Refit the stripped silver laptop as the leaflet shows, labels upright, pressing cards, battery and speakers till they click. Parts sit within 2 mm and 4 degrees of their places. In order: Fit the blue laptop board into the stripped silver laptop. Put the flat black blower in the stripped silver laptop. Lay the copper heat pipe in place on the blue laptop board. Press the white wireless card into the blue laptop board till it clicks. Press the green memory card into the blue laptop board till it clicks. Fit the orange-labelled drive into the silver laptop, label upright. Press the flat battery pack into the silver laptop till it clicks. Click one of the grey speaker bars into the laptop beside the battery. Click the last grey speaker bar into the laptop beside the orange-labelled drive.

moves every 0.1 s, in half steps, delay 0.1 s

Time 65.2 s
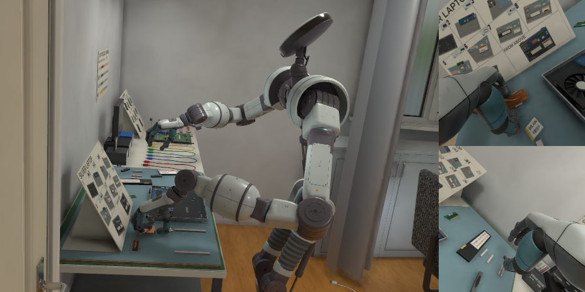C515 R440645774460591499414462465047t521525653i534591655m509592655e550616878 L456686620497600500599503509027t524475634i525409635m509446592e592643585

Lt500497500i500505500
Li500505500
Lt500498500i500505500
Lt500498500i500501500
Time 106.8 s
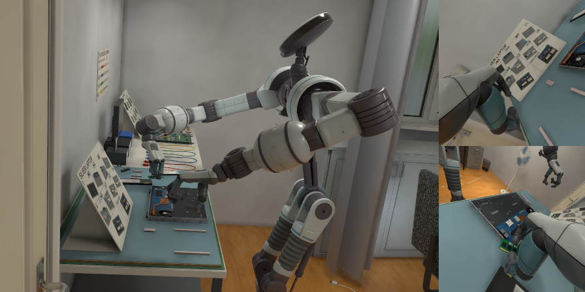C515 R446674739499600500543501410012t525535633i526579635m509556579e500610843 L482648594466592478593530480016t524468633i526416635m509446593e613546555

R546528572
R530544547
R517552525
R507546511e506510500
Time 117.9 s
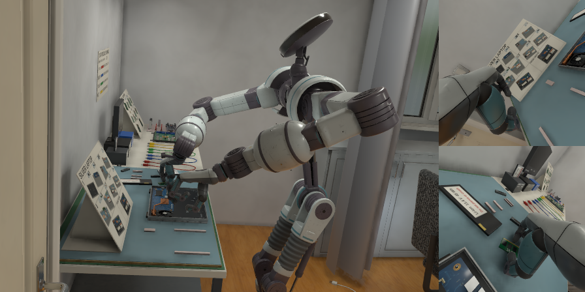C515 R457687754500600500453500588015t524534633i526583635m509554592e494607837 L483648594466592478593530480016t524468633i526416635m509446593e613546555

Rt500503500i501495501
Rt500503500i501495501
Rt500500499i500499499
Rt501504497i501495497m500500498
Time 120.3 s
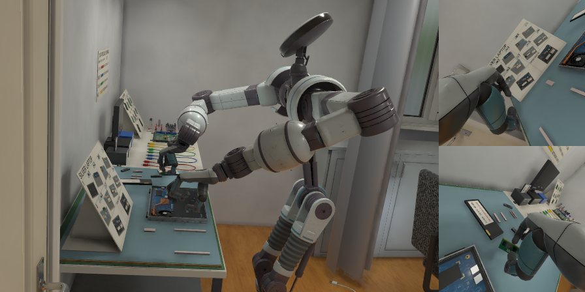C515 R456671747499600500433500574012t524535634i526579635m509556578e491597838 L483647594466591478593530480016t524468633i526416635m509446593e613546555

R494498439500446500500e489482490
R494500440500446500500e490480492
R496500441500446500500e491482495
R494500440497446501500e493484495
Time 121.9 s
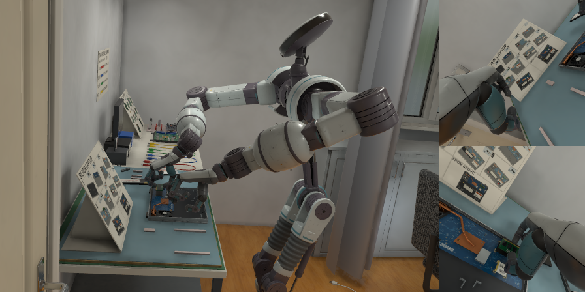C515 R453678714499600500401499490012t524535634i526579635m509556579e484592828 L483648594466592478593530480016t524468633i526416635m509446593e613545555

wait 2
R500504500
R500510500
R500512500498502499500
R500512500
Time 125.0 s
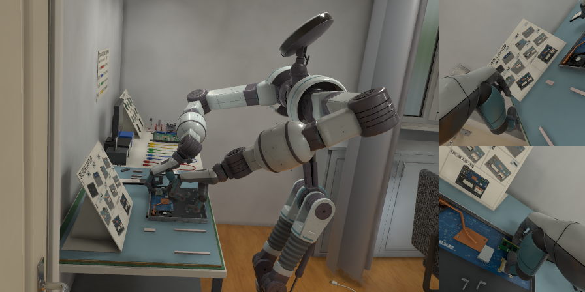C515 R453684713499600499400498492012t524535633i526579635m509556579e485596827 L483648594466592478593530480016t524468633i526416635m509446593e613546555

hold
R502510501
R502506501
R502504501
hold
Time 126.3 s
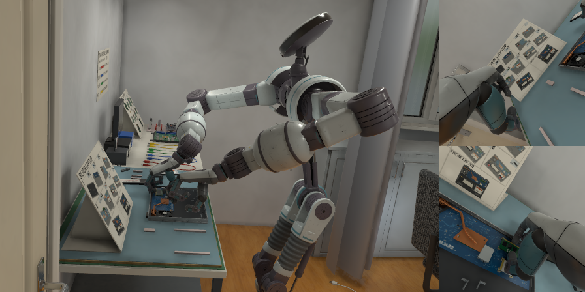C515 R453684713499600499400499492013t524535633i526580636m509556579e485596827 L482648594466592478593530480016t524468633i526416635m509446593e613546555

Rt500498500i500501500
Rt500498500i500502500
Rt500496501i499503500
Rt500492502i499507500m500499504
Rt500492502m500500507
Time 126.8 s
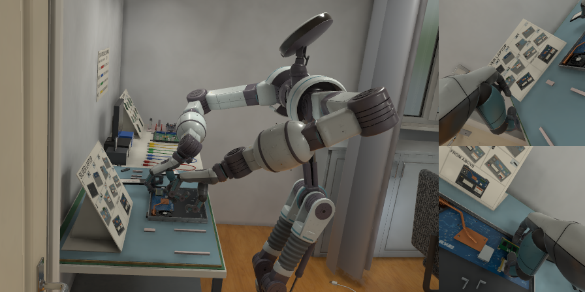C515 R453683713499600499400499492017t524532633i526583635m509556579e485596827 L483648594466592478593530480016t524468633i526416635m509446593e613546555

Rt500493500i499505499m500500507
Ri500503499m500500508
R502500501t501496500i500503500m500499506
R502494501m499499505e497492501
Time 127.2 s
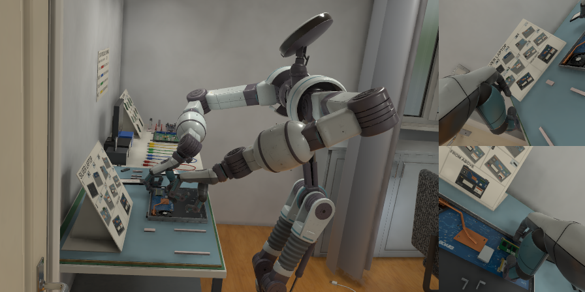C515 R453683713499600499400499492025t524526633i525588634m509555589e485596827 L483648594466592478593530480016t524468633i526416635m509446593e613546555

R500486500t501499500i500501501e497486503
R499476502t500502500m500500502e498482506
R498462512t500504500i500498500e502476518
R498454525e506470530
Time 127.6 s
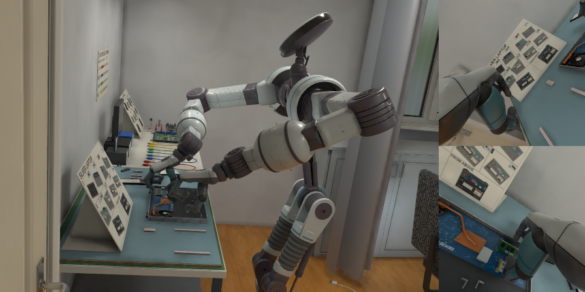C515 R454680714499600499400499492026t525526633i525590635m508554592e485594828 L482648594466592478593530480016t524468633i526416635m509446593e613546555

R495458537t499502500e513472541
R497470539i500499500e515476541
R497482533
R499490521
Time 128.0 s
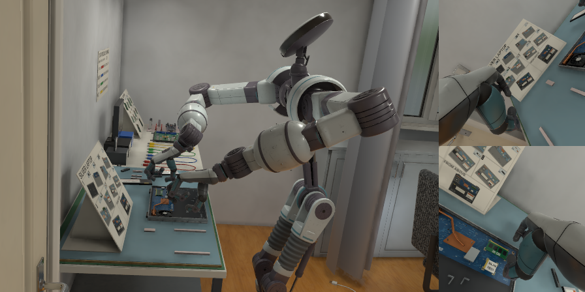C515 R453672721499600499400499492022t524528633i525588635m509554593e487588835 L483648594466592478593530480016t524468633i526416635m509446593e613546555

hold
hold
hold
hold
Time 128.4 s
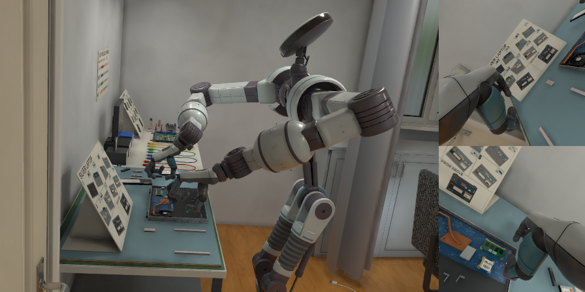C515 R453671722499600499400499492022t524528633i525588635m509554593e488587837 L483648594466592478593530480016t524468633i526416635m509446593e613546555

hold
Rt500500501i500502502m500500501
Rt501494510i500510512m499501514
Rt501480519i501526519m498518542
Rt502466517i506534514m499545555
Rt498467508i507524506m501570542
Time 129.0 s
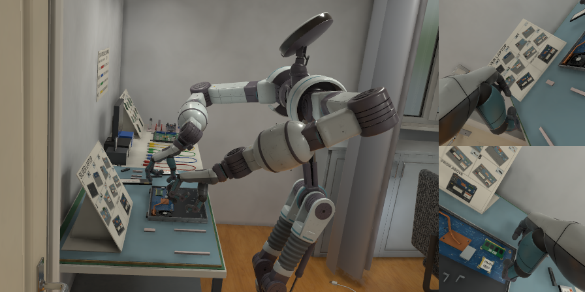C515 R453671722499600499400499492051t525515649i525609653m507562625e488587837 L483648594466592478593530480016t524468633i526416635m509446593e613546555

Rt497480500i507510501m502549519
Rt497492498i504505499m502528501
Rt498497499i502504499m501512499
hold
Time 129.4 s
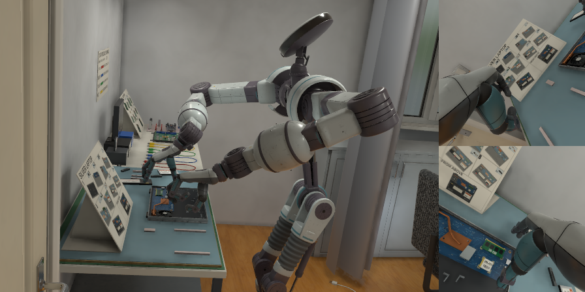C515 R453671722499600499400499492117t522488652i533626655m509624654e488587837 L483648594466592478593530480016t524468633i526416635m509446593e613546555

hold
hold
R501498509499502502500t500503501i500495501m500496500
R503494520498506506500t500506501i500491501m500492500
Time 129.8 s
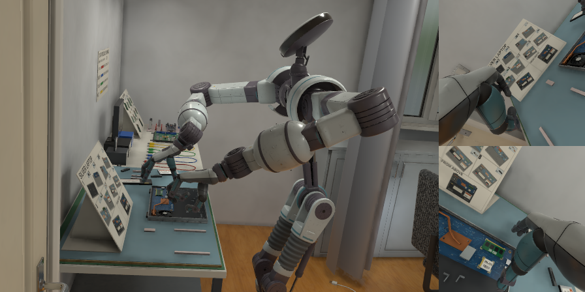C515 R453671722499600499400499492119t521486652i534630654m509629654e488587837 L483648594466592478593530480016t524468633i526416635m509446593e613546555

R508490537497512509500t500509501i500489500m500490500
R512486551496518516500t500510501i500490500m500489500e523504536
R515482565494526523500t500510500i500490500m500489500e529508542
R514480573492532527500t500511500i500490500m500489500e535514544
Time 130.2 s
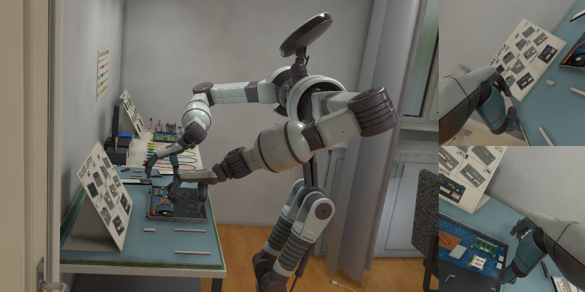C515 R454669730491600497400491501098t522498654i534615655m509617654e491588842 L483648594466592478593530480016t524468633i526416635m509446593e613546555

R515482578491538526500t500510500i500490500m500490500e538522543
R515484578489542526500t500510500i500490500m500490500e536522536
R515488578488544521500t500510500i500490500m500489500e533522533
R513490577486546516500t500510500i500495500m500495500e533520531
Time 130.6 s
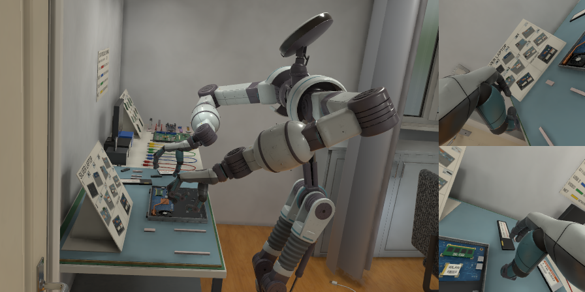C515 R456665745472596495407475528072t522511654i534602655m509603654e499591851 L483648594466592478593530480016t524468633i526416635m509446593e613546555

R512492579484546509500t500502500i500496500m500496500e534518529
R511494581486548503500t500502500m500498500e532512530
R510498580487548495500t500499500i500499500m500499500e530506530
R508498577487548489500t500505500i500498500m500498500e528498529
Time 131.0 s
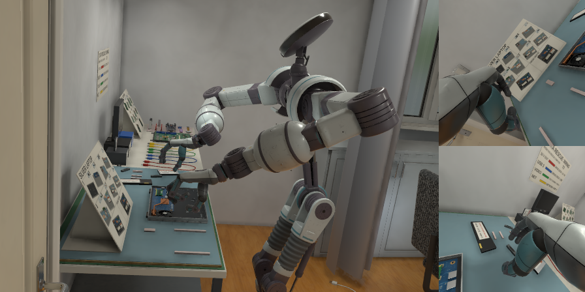C515 R458663761465594494423475558061t522516654i533597655m509598655e506594859 L483648594466592478593530480016t524468633i526416635m509446593e613546555

R506500579489546483500t500501500i500499500m500499500e528492529
R507502577491544478500t500501500e524488528
R504506578495544473500t500501500i500501500e521486525
R505508576496542471500e520486522
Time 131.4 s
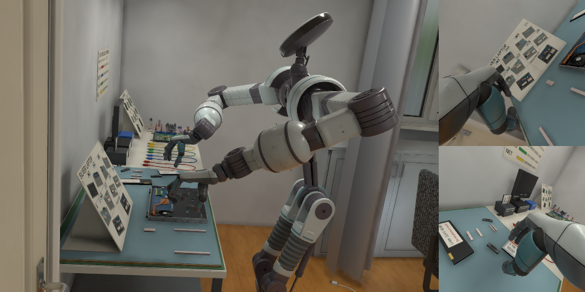C515 R460663777475597496442489581058t522518654i533596655m509597655e512593865 L483648594466592478593530480016t524468633i526416635m509446593e613546555

R502508571500536470500
R504512565501528473500
R503510556502522477500
R503508546502516484500
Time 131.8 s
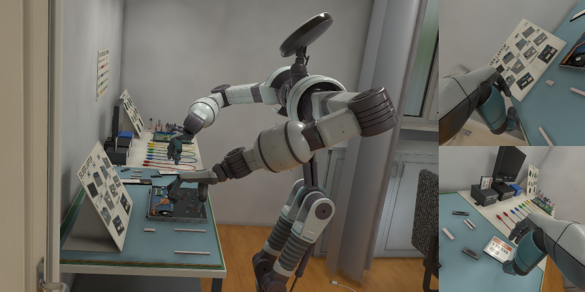C515 R462666791493600499461499592057t522519654i533597655m509597655e516591869 L483648594466592478593530480016t524468633i526416635m509446593e613546555

R501504532501512490500
R501502522502506494500
hold
hold
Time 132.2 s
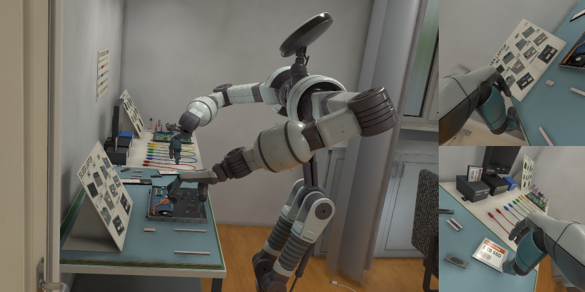C515 R463667797500600500468500595057t522519654i534597655m509597655e519590871 L483648594466592478593530480016t524468633i526416635m509446593e613546555

hold
R500500500
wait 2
R493508495
R486516493
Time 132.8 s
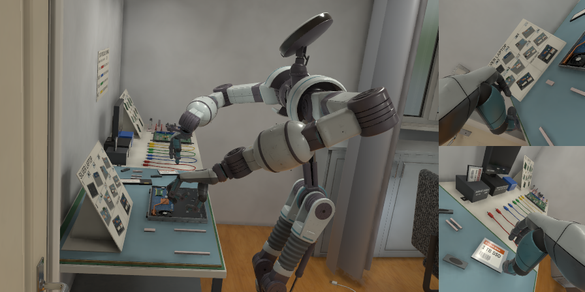C515 R463667797500600500468500595057t522519654i534597655m509597655e519590871 L483648594466592478593530480016t524468633i526416635m509446593e613546555

R475532487e478512479
R467542486500502500500e475516474
R469548485e477520475
R478544490
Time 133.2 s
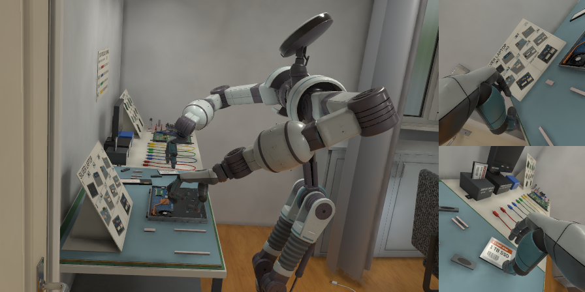C515 R457673795500600500469500595057t522519654i534597655m509597655e515592868 L483648594466592478593530480016t524468633i526416635m509446593e613546555

R491538495
R498526499
R500516500
R500512500
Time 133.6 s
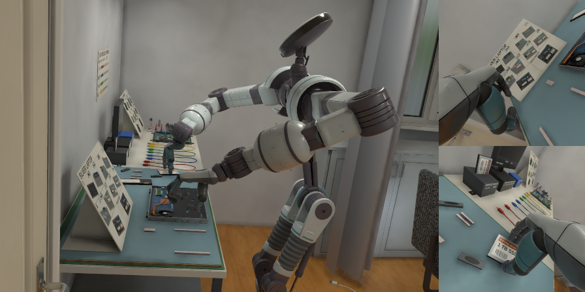C515 R455680794500600500469500595057t522519654i534597655m509597655e513596865 L483648594466592478593530480016t524468633i526416635m509446593e613546555

R500508500
R500506500
hold
Rt499500500
hold
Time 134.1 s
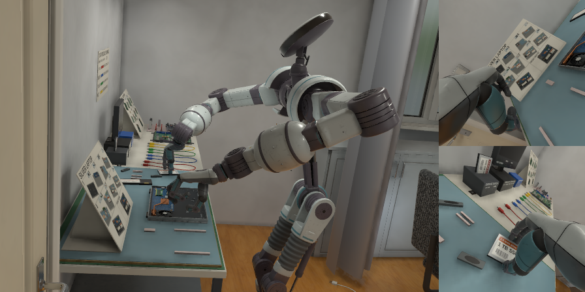C515 R455681794500600500469500595057t522519654i534597655m509597654e513596865 L483648594466592478593530480016t524468633i526416635m509446593e613546555

Rt500504500i500496500m500497501
Rt500505500i500495500m500496501
Ri500495500m500495500
Rt500505500i500495500m500495500
Rt500505500i500495500m500494500
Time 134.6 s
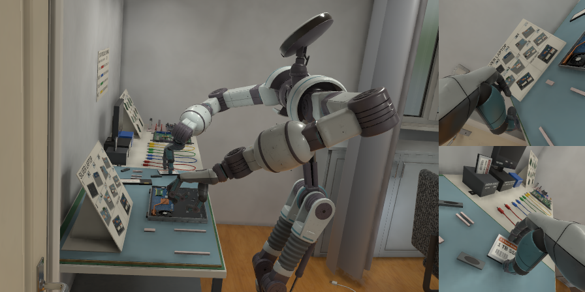C515 R455681794500600501469499595053t521521654i534593655m509596655e513596865 L483648594466592478593530480016t524468633i526416635m509446593e613546555

Ri500494500
Rt500506500i500499500m500499500
Rm500499499
Rt500506499
Rt500507499
Rm500499500
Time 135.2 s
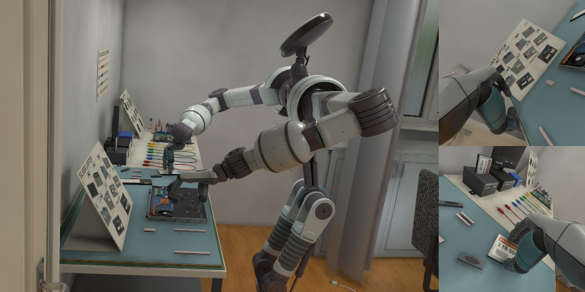C515 R455680793499600500469500595048t521526654i534592655m509596655e513596865 L483648594466592478593530480016t524468633i526416635m509446593e613546555

Rt501509498i500495499m500495499
Rt502518496i499490498m500491498
Rt502525494i499486497m500487497
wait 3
R500502500
R500498500
R500494500
R500490500
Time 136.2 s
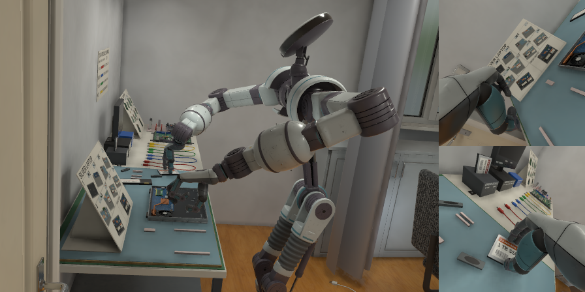C515 R455680794500600500469500595047t520525653i534591655m510595655e513596865 L483648594466592478593530480016t524468633i526416635m509446593e613546555

R500484500
R501478498
R502462494500496500500
R505450485501492498500e496478505
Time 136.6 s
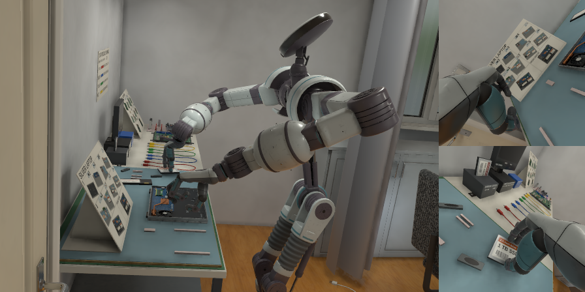C515 R455677793500600500469500595047t519526653i534591655m510595655e514595865 L483647594466592478593530480016t524468633i526416635m509446593e613546555

R513450464501484498500e489480496
R523462440500474500500e480490484
R530480423500466500500e476502479
R532494418500462500500e473508473
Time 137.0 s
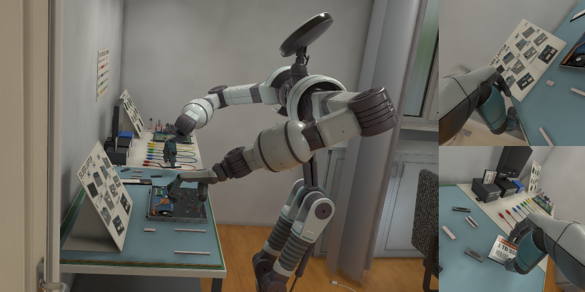C515 R458668787500600500459500591047t519526653i534591655m510595655e512592865 L482647594466591478593530480016t524468633i526416635m509446593e613546555

R530498417500460500500e474508472
R528500421500458500500e476508472
R530502423500456500500e479506475
R529502425498454499500e480506478
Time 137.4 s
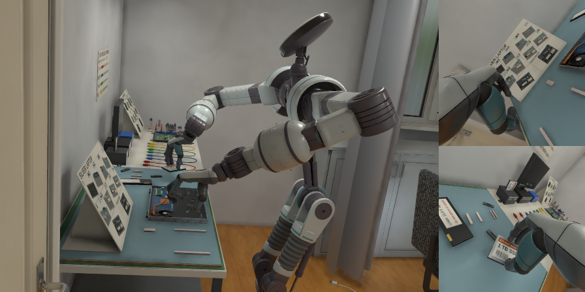C515 R464667771499600500436499577047t519526653i534591655m510595655e506593859 L482647594466592478593530480016t524468633i526416635m509446593e613546555

R529500425498454499500e480504478
R528500427498456499500e479504475
R526498427500456500500e480500474
R527500425500456500500e480500474
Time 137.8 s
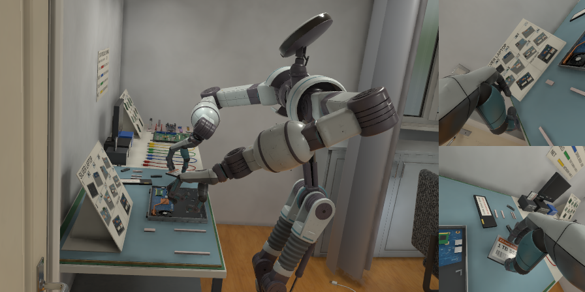C515 R469667756500600500415499553047t519526653i534591655m510595655e502594854 L483648594466592478593530480016t524468633i526416635m509446593e613545555

R530502423498456499500e479502471
R530502423498456499500e477504470
R530500423498458499500e475504468
R528498423497460501500e476504461
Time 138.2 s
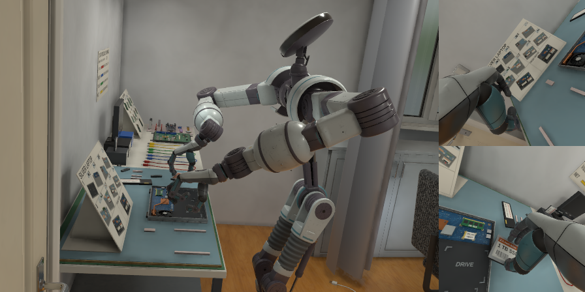C515 R475667741499600500403499524047t519526653i534591655m510595655e497595848 L483648594466592478593530480016t524468633i526416635m509446593e613546555

R528502423497464501500e475506457
R528504429500468500500e475508457
R524510439500476500500e479510458
R520518450498482499500e483514464
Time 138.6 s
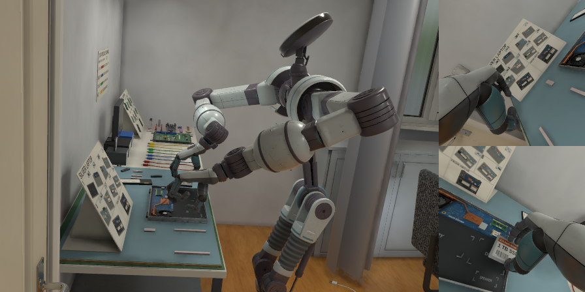C515 R481667726499600500400499499047t519526653i534591655m510595655e491596839 L483648594466592478593530480016t524468633i526416635m509446593e613546555

R511526468498490499500
R505528485498494499500
R501522496
R503518499
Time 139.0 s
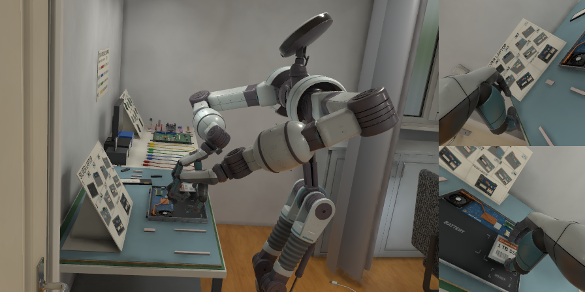C515 R483672718499600500400499490047t519526653i534591655m510595655e489599833 L483648594466592478593530480016t524468633i526416635m509446593e613545555

hold
hold
R498500499
hold
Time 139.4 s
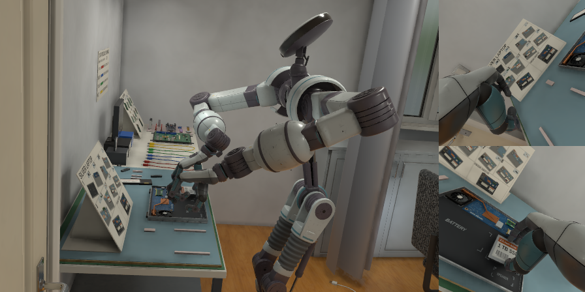C515 R484674718499600499401499490047t519526653i534591655m510595655e490600833 L483648594466592478593530480016t524468633i526416635m509446593e613545555

hold
hold
R497502501502506501500
R493506502502510501500
R494512500
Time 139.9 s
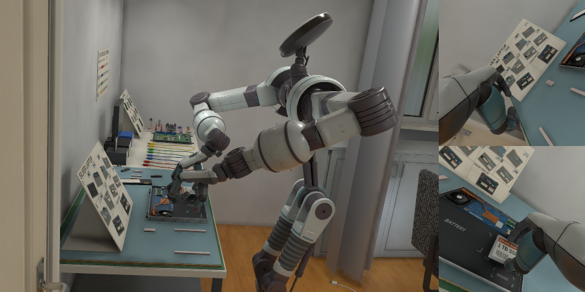C515 R483674718499600500400499491047t519526653i534591655m510595655e490601833 L483648594466592478593530480016t524468633i526416635m509446593e613545555

R497512501500504500500
R500508500
hold
R500500500
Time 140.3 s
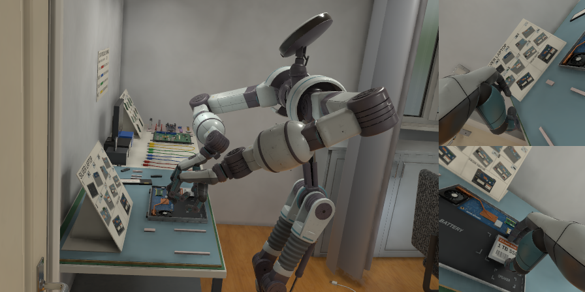C515 R482677718499600500400499495047t519526653i534591655m510595655e490603832 L482648594466592478593530480016t524468633i526416635m509446593e613546555

hold
hold
R500504500
R499508502
R501510503e499496497
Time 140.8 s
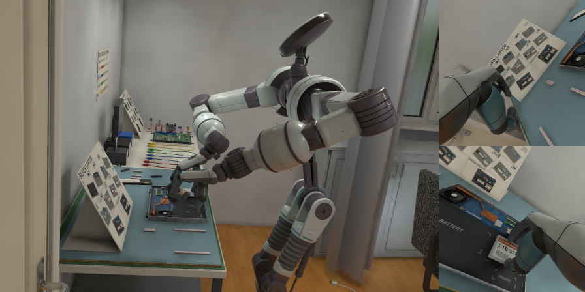C515 R482677718499600500400499495047t519526653i534591655m510595655e490603832 L483648594466592478593530480016t524468633i526416635m509446593e613545555

R502510501e497496497
Re499500497
R498504499501500498500
hold
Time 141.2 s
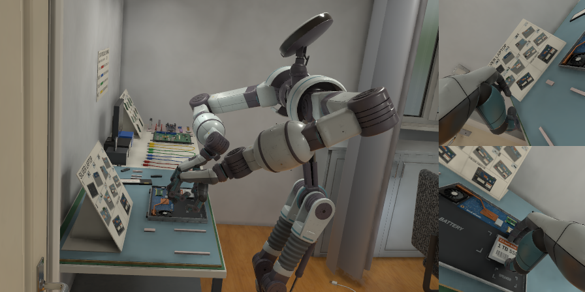C515 R483678718499600500400499495047t518526653i534590655m510595655e490602832 L483648594466592478593530480016t524468633i526416635m509446593e613546555

hold
R500504500
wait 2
R500502500
R500500500i498488498
Rt504518497i499493499m499492498
Rt503503499i499501500m499498499
Rt503494500i500507500m500502499
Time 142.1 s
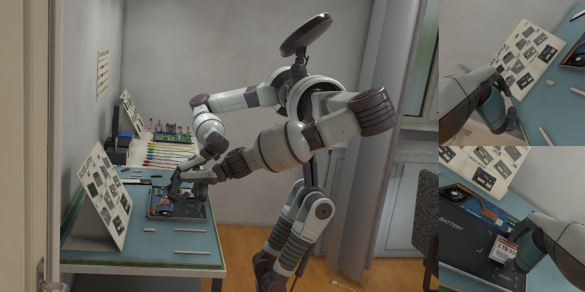C515 R483678718499600500400499495047t518526653i534590655m510595655e490602832 L483648594466592478593530480016t524468633i526416635m509446593e613546555

Rt503492500i500508500m500503500
Rt502491500i500507500m500503500
Rt501493500i500502500
Rt500497500
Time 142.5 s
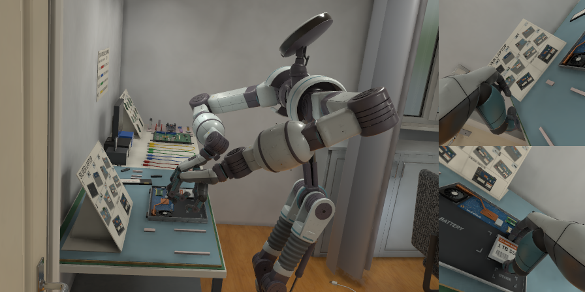C515 R483678718499600500400499495059t521519653i534598655m509598655e490602832 L483648594466592478593530480016t524468633i526416635m509446593e613546555

Rt500501500
R500496500
R500490500
R500482500
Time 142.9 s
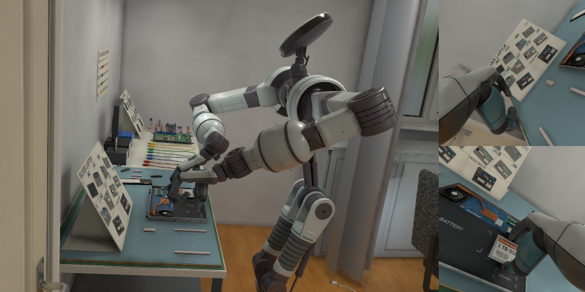C515 R483678718499600500400499495061t522517653i534598655m509599655e490602832 L483648594466592478593530480016t524468633i526416635m509446593e613546555

R499476502
R500464513
R499454525e505468527
R498456535e510464538
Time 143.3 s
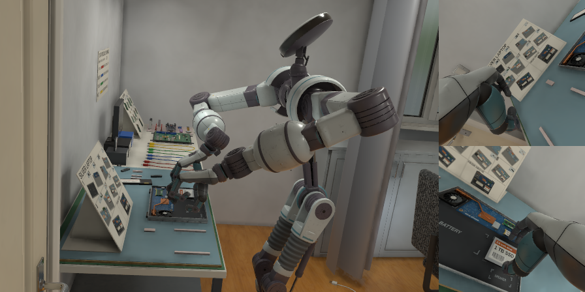C515 R482672720499600500400499495061t522517653i534598655m509599655e490600833 L482648594466592478593530480016t524468633i526416635m509446593e613546555

R498468540e513468541
R499484532e514482533
R499490521
R497492508
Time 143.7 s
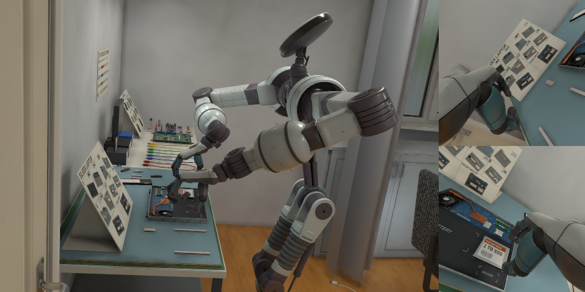C515 R482666727499600500400499495061t522517653i534598655m509599655e492594841 L483648594466592478593530480016t524468633i526416635m509446593e613546555

hold
R500500500
hold
hold
B504499498
